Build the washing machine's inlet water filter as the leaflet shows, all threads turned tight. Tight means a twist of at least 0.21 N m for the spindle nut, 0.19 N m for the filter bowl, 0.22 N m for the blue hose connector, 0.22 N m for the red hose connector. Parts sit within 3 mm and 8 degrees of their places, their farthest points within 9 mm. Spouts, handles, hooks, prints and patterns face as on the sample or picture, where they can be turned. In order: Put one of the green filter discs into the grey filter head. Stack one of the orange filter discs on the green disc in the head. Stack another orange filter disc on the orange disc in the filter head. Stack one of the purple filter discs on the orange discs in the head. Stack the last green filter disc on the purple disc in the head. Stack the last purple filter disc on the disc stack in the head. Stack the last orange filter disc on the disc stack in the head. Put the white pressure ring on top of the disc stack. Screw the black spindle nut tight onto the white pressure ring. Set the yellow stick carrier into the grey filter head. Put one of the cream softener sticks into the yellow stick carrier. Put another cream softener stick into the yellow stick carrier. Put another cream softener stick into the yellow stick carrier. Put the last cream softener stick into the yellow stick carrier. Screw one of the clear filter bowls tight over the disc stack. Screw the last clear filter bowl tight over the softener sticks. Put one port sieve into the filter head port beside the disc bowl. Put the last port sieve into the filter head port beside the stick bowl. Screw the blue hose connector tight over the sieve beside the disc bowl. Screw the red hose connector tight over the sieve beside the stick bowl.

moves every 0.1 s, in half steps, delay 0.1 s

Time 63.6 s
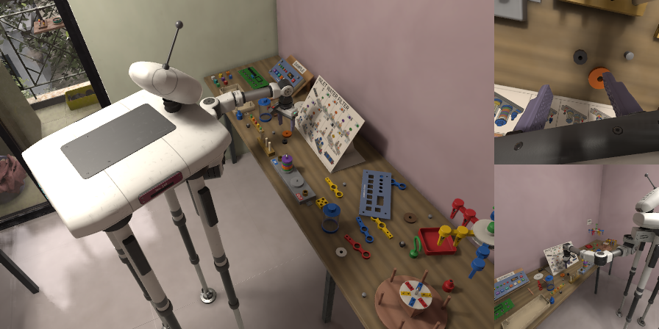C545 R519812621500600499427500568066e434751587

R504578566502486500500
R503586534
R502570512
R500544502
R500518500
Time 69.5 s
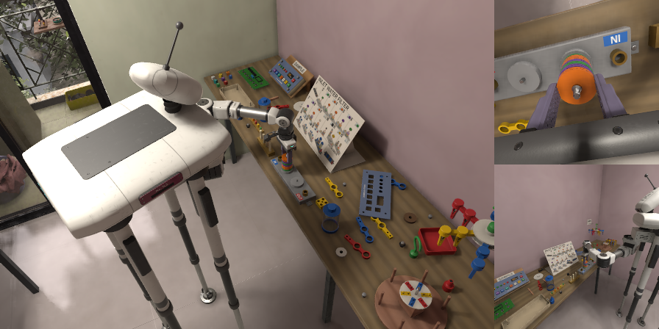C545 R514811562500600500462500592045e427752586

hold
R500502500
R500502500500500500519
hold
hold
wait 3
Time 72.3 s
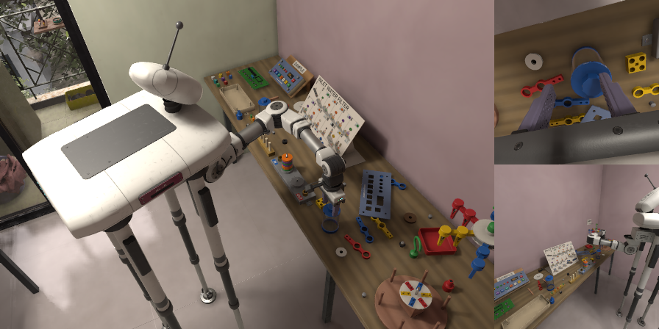C545 R550797471500600501462499592058e509740551

R538548405
R524588439
R513612470
R506618492
R502602502
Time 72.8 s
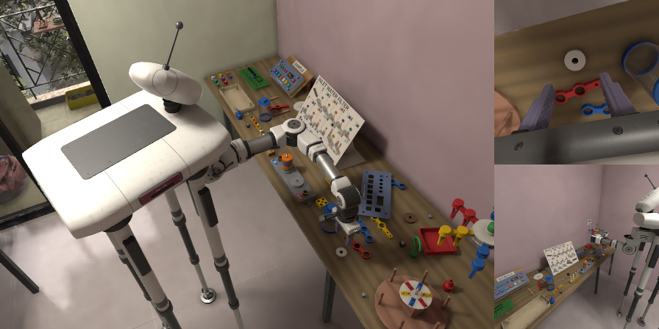C545 R558814450500600501462499592058e521748531

R500576504
R500544502
R500518502
hold
hold
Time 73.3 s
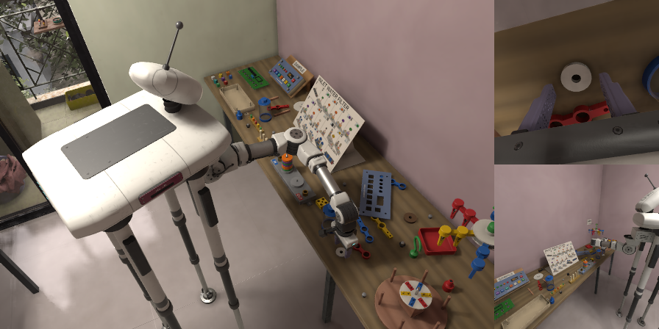C545 R558832450500600501462499592058e521757530

hold
R498508498
R496516498
R496520498500502500500
R496516498e498518500
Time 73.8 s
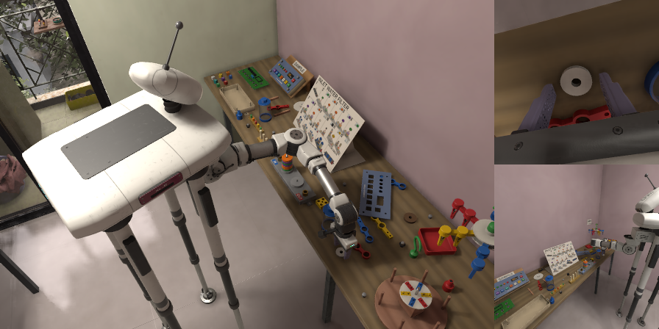C545 R557834449500600501462500592058e521757530

R498510498e498516500
Re498506502
hold
R500500500498500500474
hold
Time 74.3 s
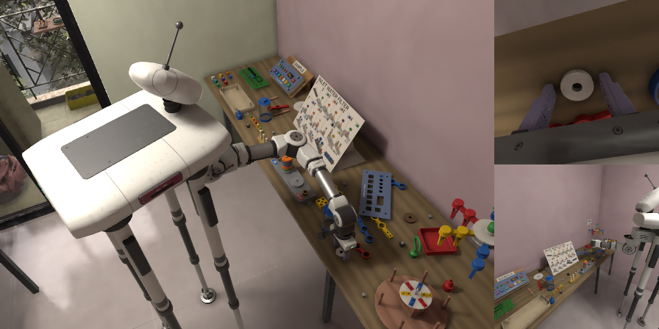C545 R557836449500600500462500593058e520760530

R500500500500500500500
hold
hold
hold
hold
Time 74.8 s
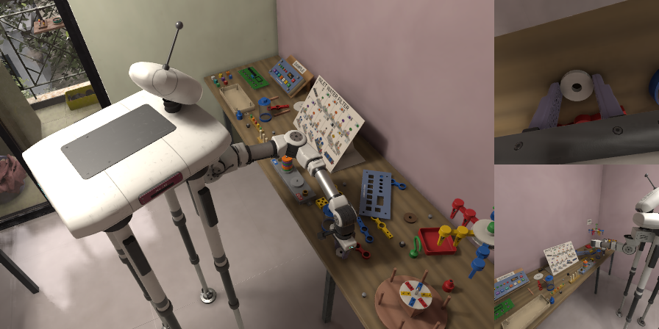C545 R557836449500600500462500593041e520760530

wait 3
R500476500
R500448500
R500414500
R498392502
R496378504
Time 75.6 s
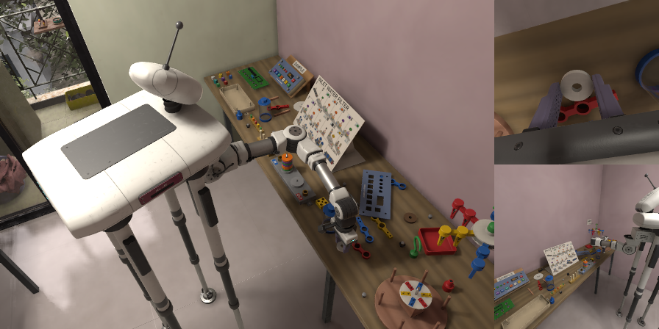C545 R557822449501600500462500593041e521754531

R494382514
R483402546
R470430579
R461462603
R457488613
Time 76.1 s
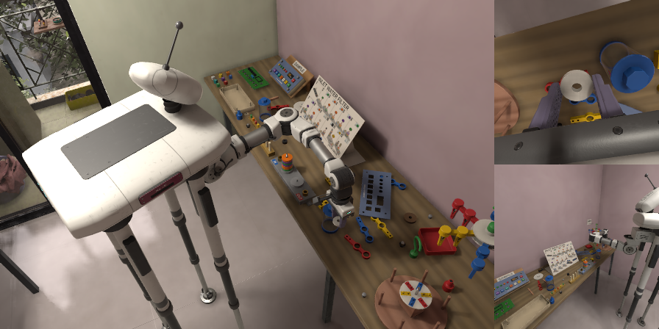C545 R552796462501600500463501593041e515740541

R455500617
R455502617e414510592
R455502617e408512584
R455502617e400510579
R455502619
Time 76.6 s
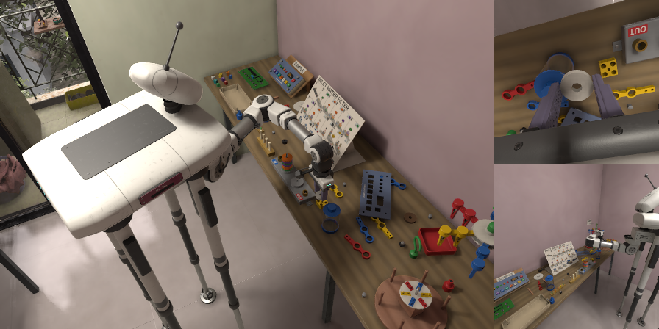C545 R540796493501600500463501593041e493740567

R455500619502500502500
R457500617
R457500615
R455500617
R455500617
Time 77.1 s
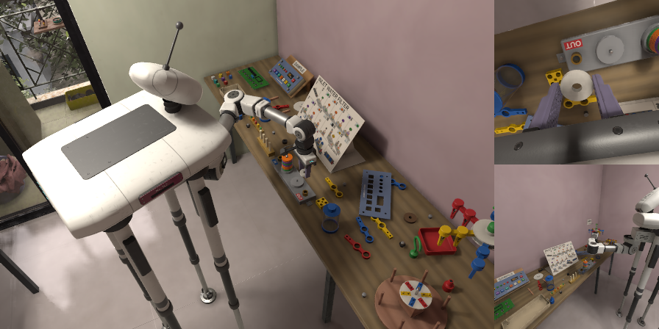C545 R528796525500600500463500593041e463742583

R455500617e392512515
R455500617e400512507
R457502615e410512500
R461506605
R474524565
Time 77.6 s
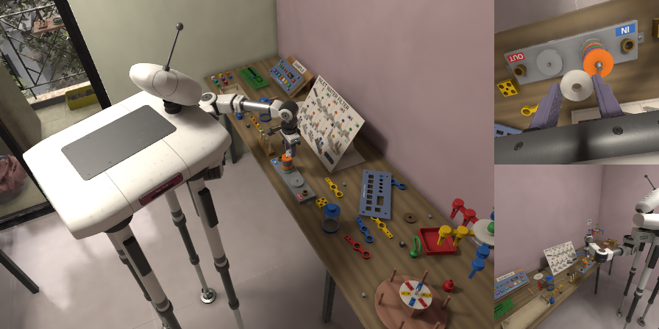C545 R516796557500600499463501593041e433745587

R491538524
R500530502
hold
hold
hold
R500508498
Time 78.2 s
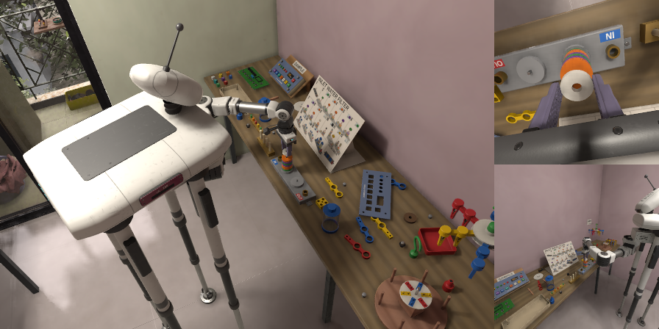C545 R514802562500600500463500593041e427748586

R500514498502498502500
R500518500
R500518500500500500500
R500518500
R500516500
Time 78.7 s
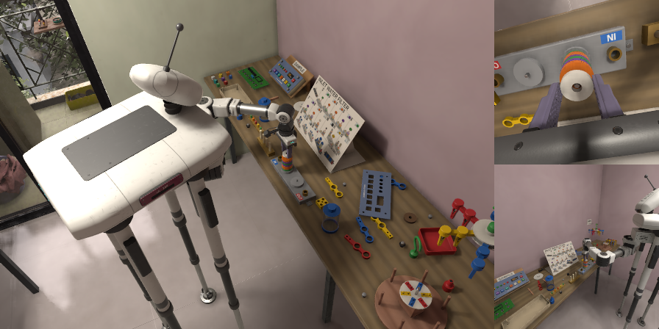C545 R514805562500600501462499592041e427750586

R500516500
R500516500
hold
hold
R500504500500500500515
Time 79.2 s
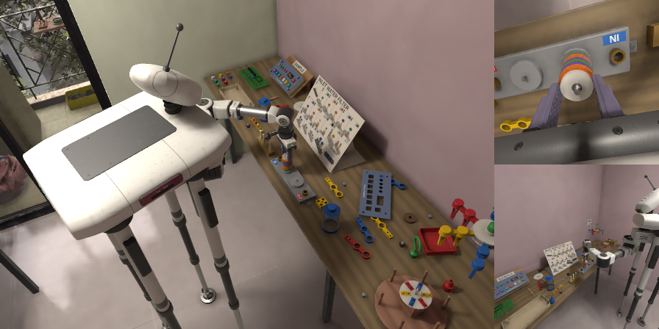C545 R514809562500600500462500593041e427752586

hold
hold
hold
hold
R500498500
R500494500
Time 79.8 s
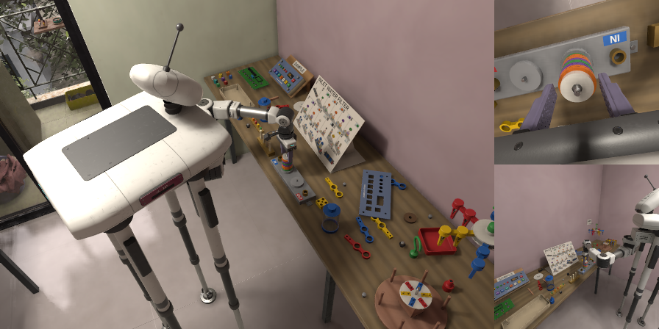C545 R514809562500600500462500593056e427752586

R500478500
R500462504500494500500
R501466524500472500500
R501480548500446500497
R502500564500426500500
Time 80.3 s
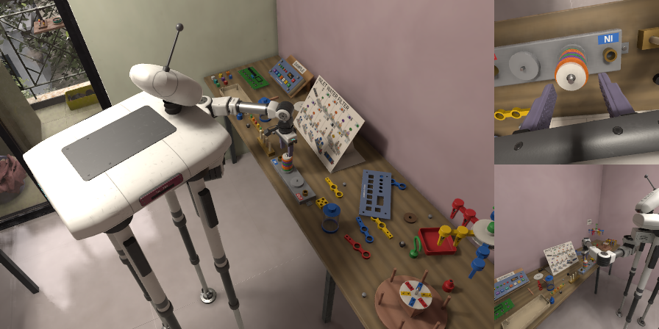C545 R514803566500600500449500586056e427748586

R502514570500418498500
R500520572500416498500
R500520572500416500497e494514500
R502520572500416500500e500514502
R502520572502416498500
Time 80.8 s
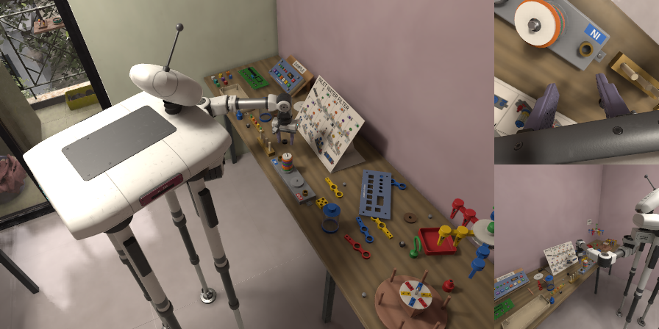C545 R515806585500600500403500526050e424749586

R500518572502416498500
R500518572500416500496
R502520570500416500500
R502520570502416498500e516518502
R500520572502416498500
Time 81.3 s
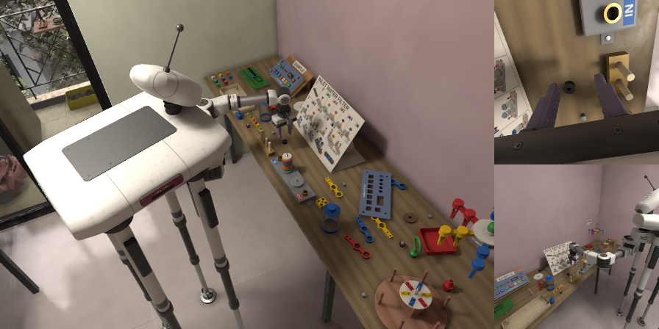C545 R515812604500600500414499448046e427752586

R500528568502420498500
R501552550502442500500
R501574530500466500500
R500570512500486500500
R500550504
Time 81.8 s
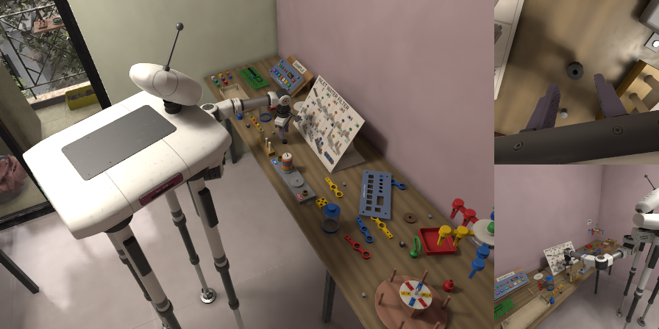C545 R515825618499600500453500412046e431759586

R500524500
hold
hold
R500500500
R500502500
R500512500
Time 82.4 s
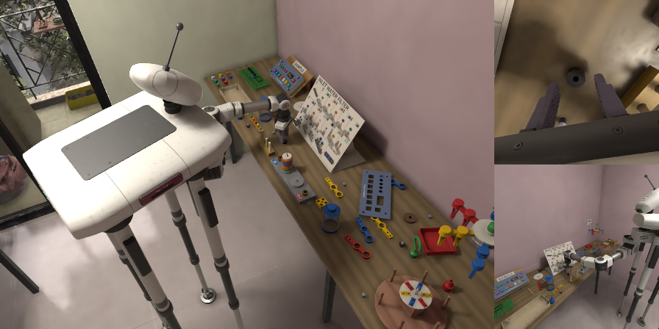C545 R515830618500600500453500412046e432762586

R502524500500500498500
R504528500
R502524500
R502514500
R500506500
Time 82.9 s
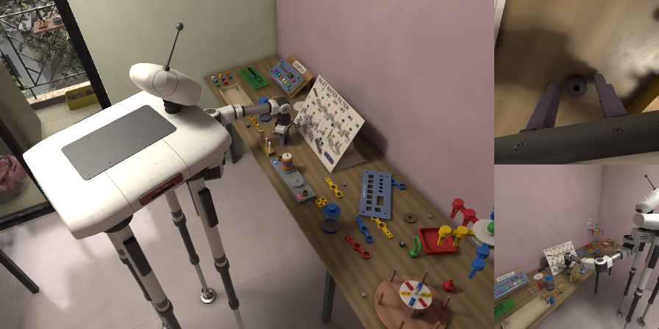C545 R516836618500600500453500412046e432765585

hold
R500500500500500500472
hold
hold
hold
hold
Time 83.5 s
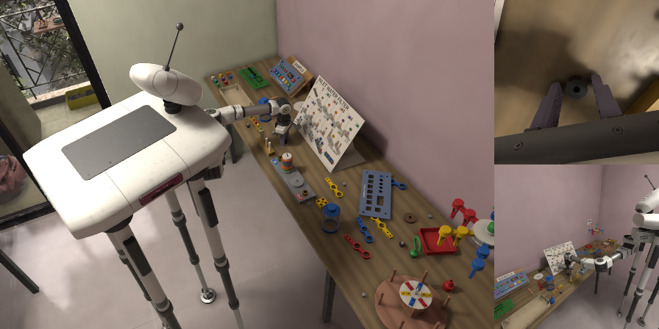C545 R516836618500600500453500412032e432765585

hold
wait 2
R500478500500498500490
R500454500
R498424498
R500404492500498500500
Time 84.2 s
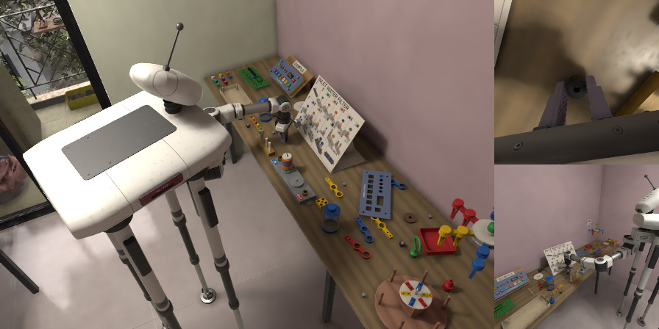C545 R516831618500600500454501411025e432762586

R499402468500486500500
R498414440500474500500
R498436414498462500500e478482499
R499458396498452500500
R499470388498450498500
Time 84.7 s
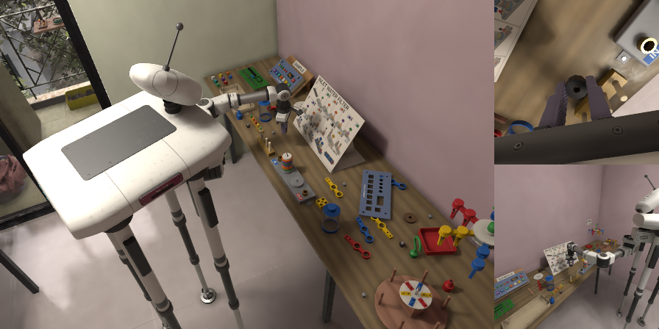C545 R515808606501600501471501404025e427752586

R499470388498450498500
R497470388498448500500
R499472388498448500500
R499476392498452500500
R499486402498456500500
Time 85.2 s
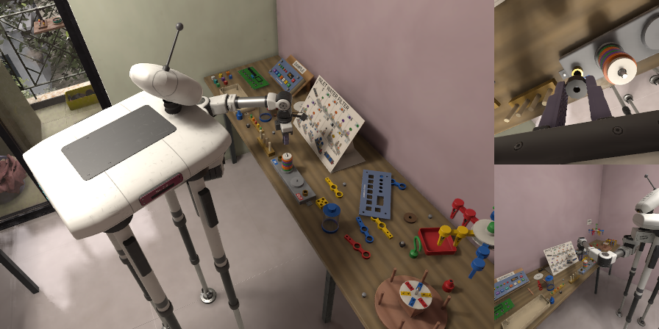C545 R514799576501600501518501402025e425748586

R500510440498472500500
R501530478
R502526496
R500510500
hold
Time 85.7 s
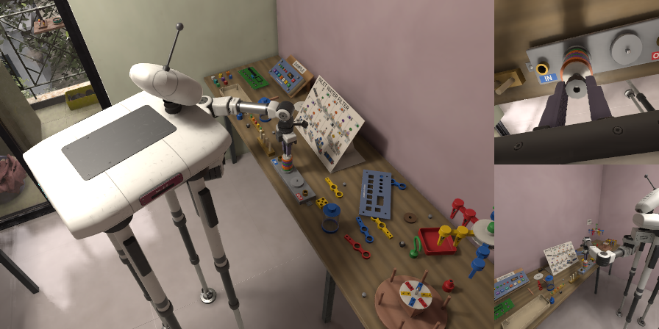C545 R514802562500600500538500408025e428749586

hold
R502506502
R504510502
R502512502500502498500
R500510500
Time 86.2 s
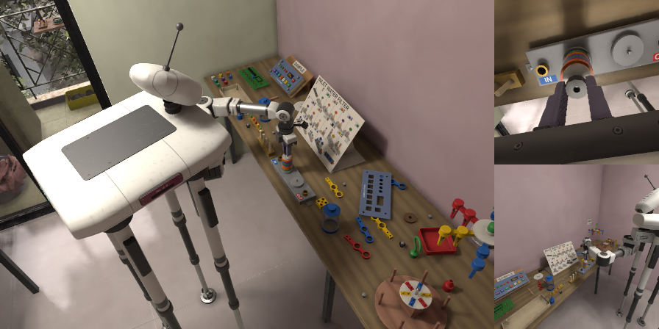C545 R515803563500600500538500408025e428749586

R500508500500500500500
hold
hold
R500506500
R502502500
R502502502
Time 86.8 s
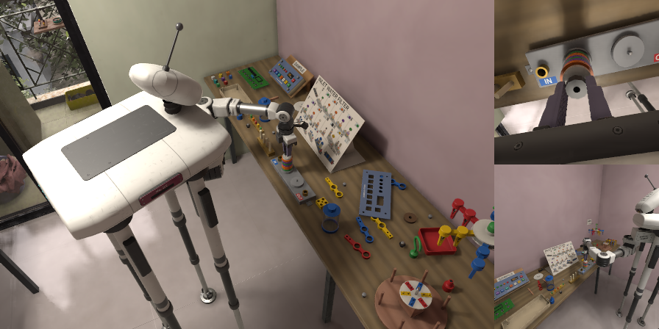C545 R515803563501600500538500407025e428750586

R500502502
R498502502
R498502502
R496502500
hold
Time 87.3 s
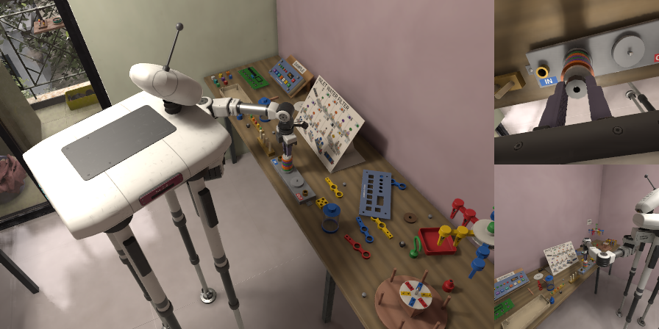C545 R515803563501600500538500407025e427750586

R498504498
hold
R500504496
hold
R502502498
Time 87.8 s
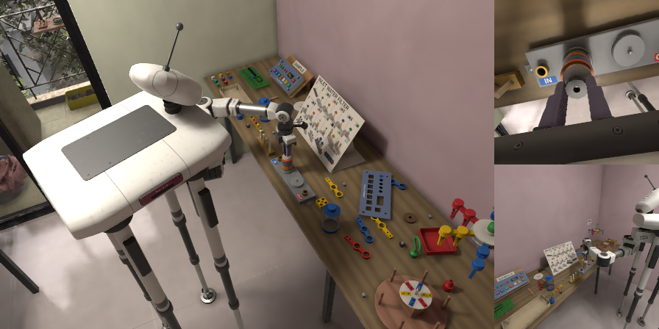C545 R514804562501600500538500407025e427750586

R504500498
R504500500
hold
R504500502
R502500502
R502502502
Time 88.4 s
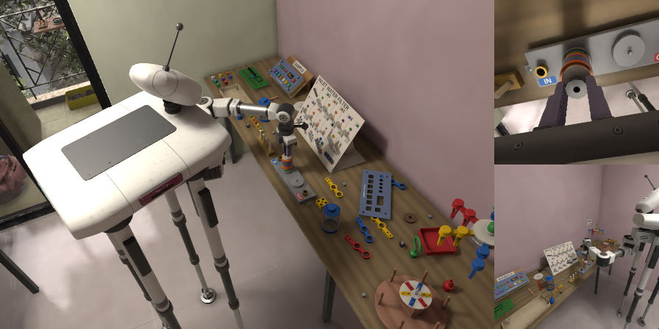C545 R515804562500600500538500407025e428750586

hold
R502502502
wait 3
R502506502
R502510502500508500500
R502508502500544500500
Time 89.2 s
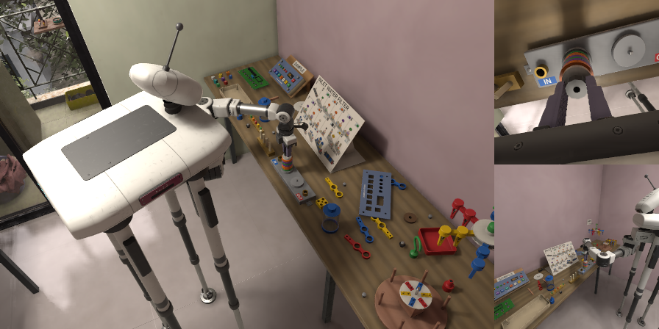C545 R515805562500600500538500407025e428750586

R502502502502584500500
R502502502502604500500
R502502502502608500500e498506500
R502502502502608500500
R502502502502608500500
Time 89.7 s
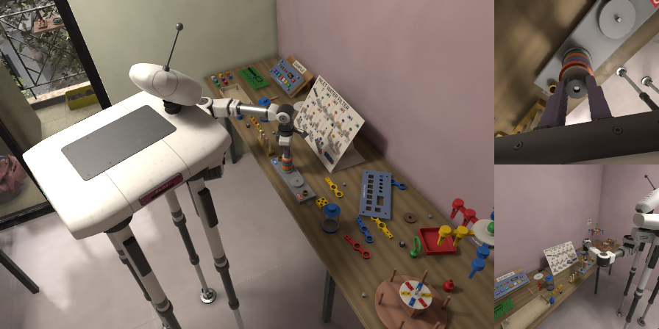C545 R514806562500600500467500406025e427751586

R502502502502608500500
R502500504502608500500e500502500
R502500504502608500500
R502500504504608500500
R504500504504608500500
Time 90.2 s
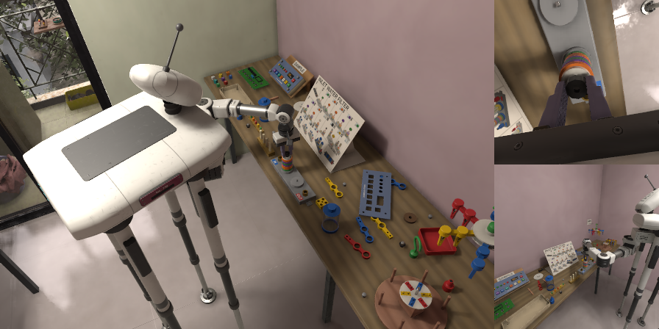C545 R514806562500600499403500477025e427751586

R504500504502608500500e504502500
R504500504502608500500
R504500504502608500500
R504498504502608500500
R504498504504608500500e504504500
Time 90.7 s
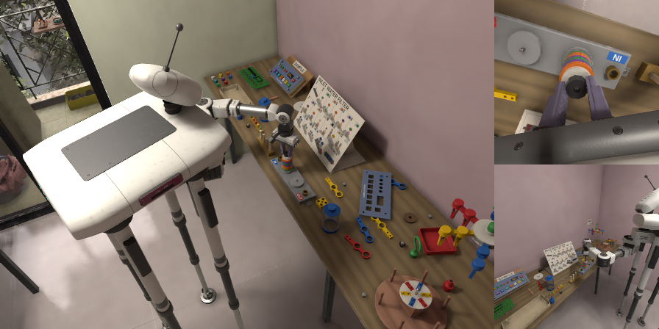C545 R514806562500600499428501570025e427751586

R504498504504608498500
R506498502502600498500
R506498502502562498500
R506498502502524498500
hold
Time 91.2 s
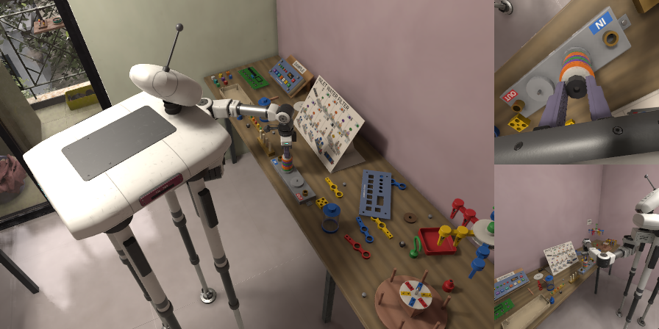C545 R514806562500600499506501600025e427751586

hold
R506498502502500498513
hold
hold
hold
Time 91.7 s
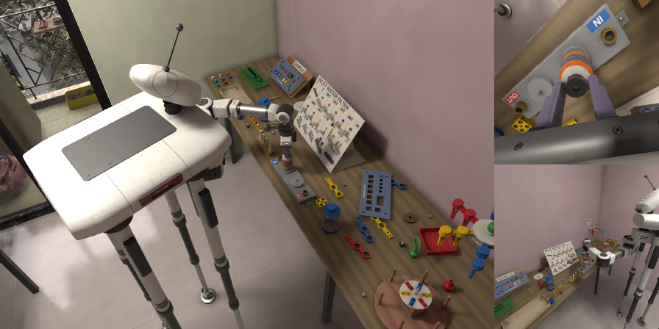C545 R515805562500600500509500600037e427751586

R500500500502492500500
R498500500500454500500
R500500500498412498500
R500500502500392498500
R500500500500388500500
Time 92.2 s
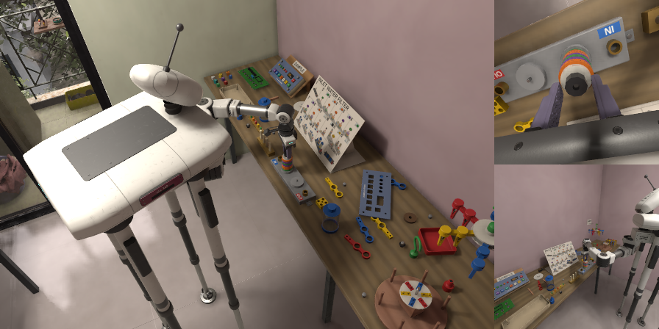C545 R515805563501600500465500594038e427751586

R500500500498386500500e502504500
R500500500498386498500
R500500500498388498500
R500500500500388498500
R500500500500388500500
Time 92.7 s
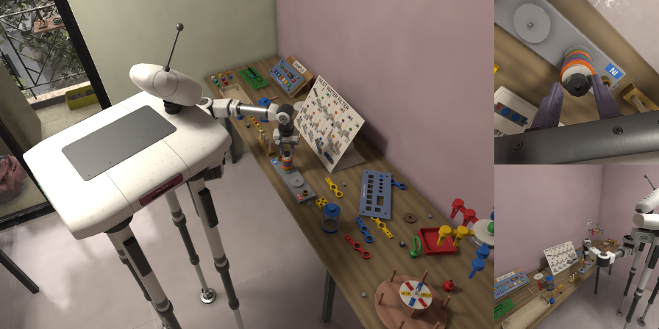C545 R515805563501600500401501515038e427750586

R500500500498388500500e502506500
R500500500498388498500
R500500500498388498500
R500498500500388498500
R500500500500388498500
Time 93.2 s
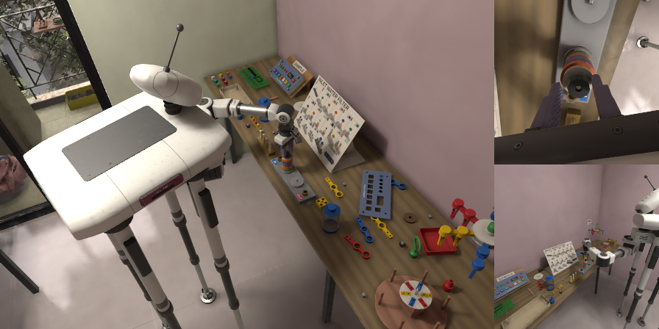C545 R515805563501600500438500421038e427751586

R500500500498388498500e500502500
R500500500498386500500
R500500500498386500500
R500500500498388498500e500502500
R498500500500388498500
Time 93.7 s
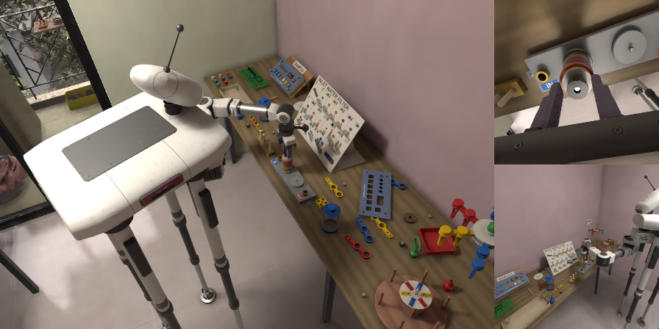C545 R515805563500600500538500408038e428750586

R498500500500388500500
R500500500498388500500e500502502
R502500500498388498500
R500500500500388498500
R500500500500388500500
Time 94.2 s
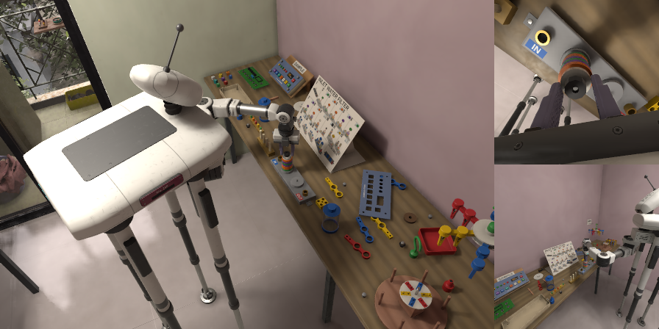C545 R515805563501600500599499488038e427750586

R500500500498388500500e500502502
R500500500498394498500
R500500500500434498500
R500500500500476500480
hold
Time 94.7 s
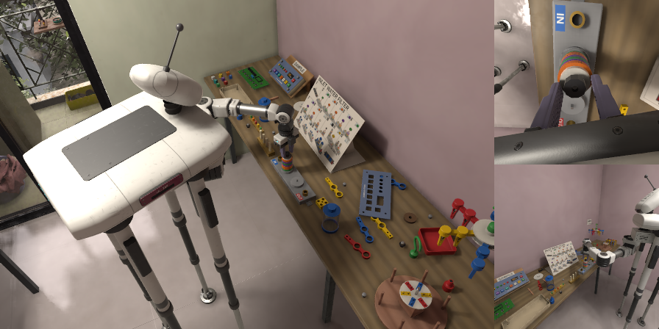C545 R515805563501600500577499564038e427750586

hold
hold
hold
hold
R504500502500508500500
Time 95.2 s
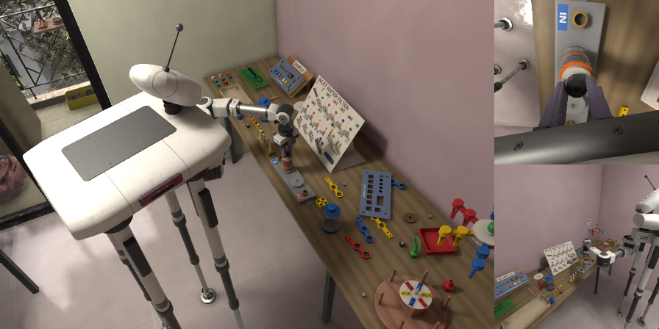C545 R514805562500600500576500565025e427750586

R504500502502548500500
R504500502502590500490
R504500502502608500500e500504502
R504500502502612500500
R504500502502614500500
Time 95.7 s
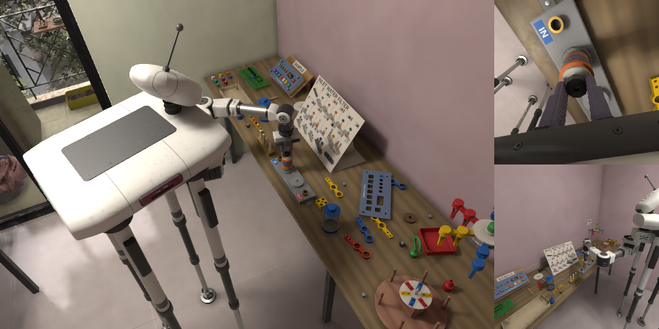C545 R514805562500600500600500505025e427750586

R504500502502616500500
R504500502502614500500e500504502
R504500502502614500500
R504500502502614500500
R504500502502614500500
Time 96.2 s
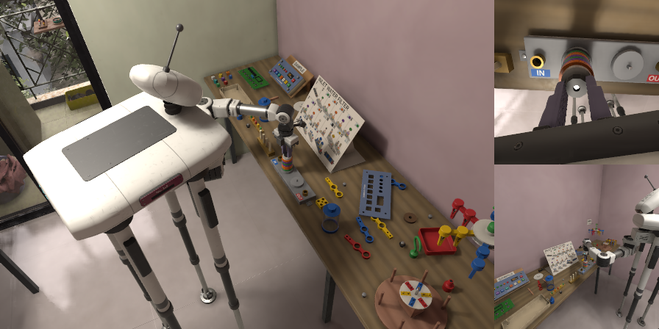C545 R514806562500600500554500416025e427750586

R504500502502614500500e502502502
R504500502502614500500
R504500502502614500500
R504500502502614500500
R504500502502616500500e500502502
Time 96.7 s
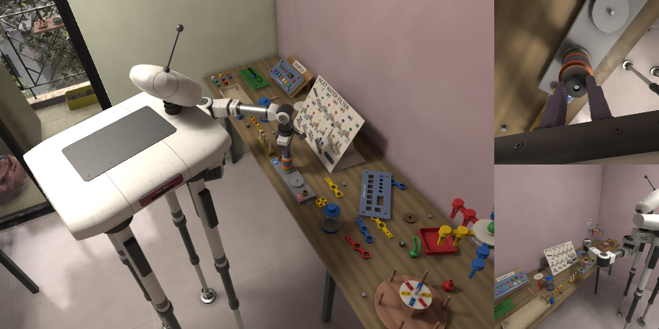C545 R514806562500600499453499412025e427750586

R504500502502616500500
R504500502502614500500
R504500502502614498500
R504500502502614498500
R504500502504614500500
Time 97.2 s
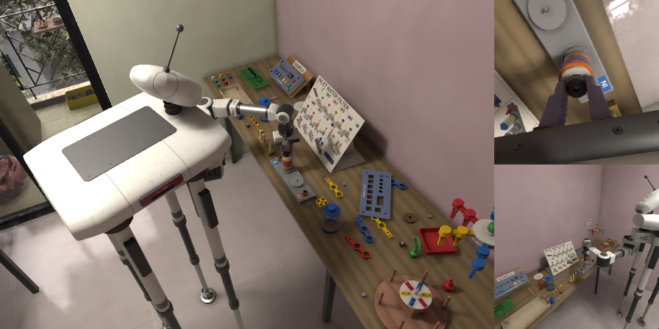C545 R514806562500600499400500498025e427750586

R504500502504614500500
R504500502502614500500
R504500502502614500500
R504500502502614500500
R504500502502614500500
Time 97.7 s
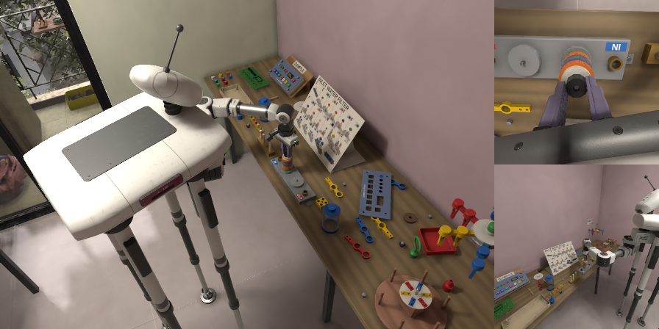C545 R514806562500600500449500586025e427749586

R504500502502606500500
R504500502502568500500
R504500502502526498500
hold
hold
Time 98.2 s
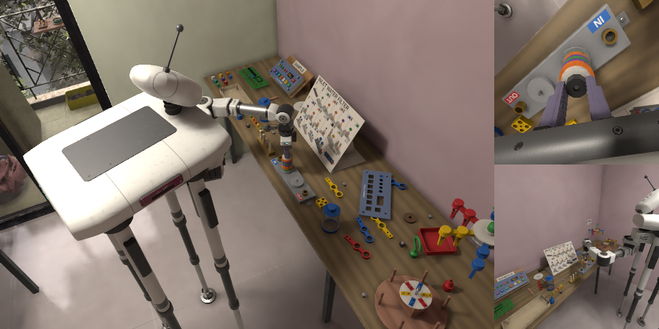C545 R514806562500600499508501600025e427749586

R504500502502500498513
hold
hold
hold
R500500500500494500500
R498500500500454500500
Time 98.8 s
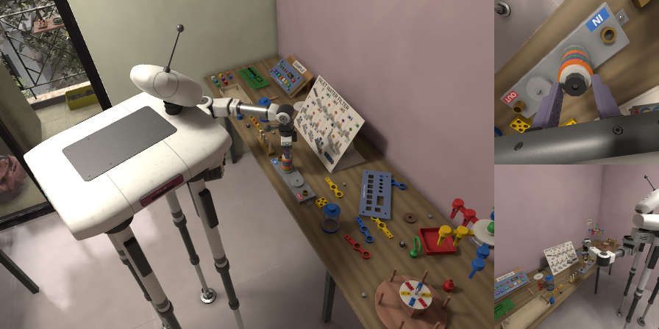C545 R515806563501600500507500600038e427749586

R500500500500412500500
R500500500500392498500
R500500500498388498500
R500500500498386498500
R500500500498386500500
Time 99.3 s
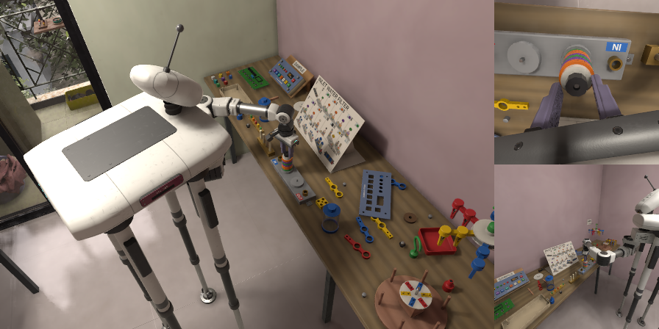C545 R515806563501600500429501571038e427748586

R500500500498388500500
R500500500500388498500
R500500500500388498500
R500500500498388498500
R500500500498388500500
